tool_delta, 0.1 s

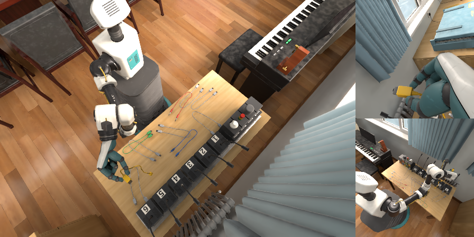R -194 634 20, 63 50 -60, -69 0 -73, 5, tips 13 33 124, 16 61 126, 7 45 62, -10 43 56, -22 42 51. Base. Camera 1199, 0 94 35, 100 0 0

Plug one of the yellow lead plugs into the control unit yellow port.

R500500500500500500495t502511497i502488496m500500501r500500500l500500500 B500500500
